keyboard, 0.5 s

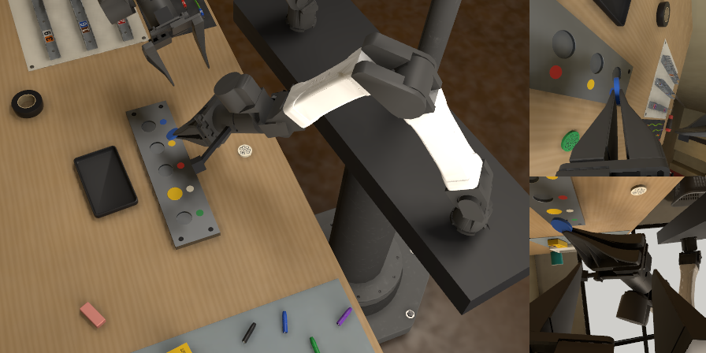R -120 1082 968, 48 48 -74, 88 -20 44, 75. L -137 1149 863, -73 55 40, -48 -84 25, 4. Camera 1231, 2 83 55, 100 -3 0

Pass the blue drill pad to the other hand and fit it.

R> a9 r7 w15 L> a23 f21 s1 k2 q3 l2 x2
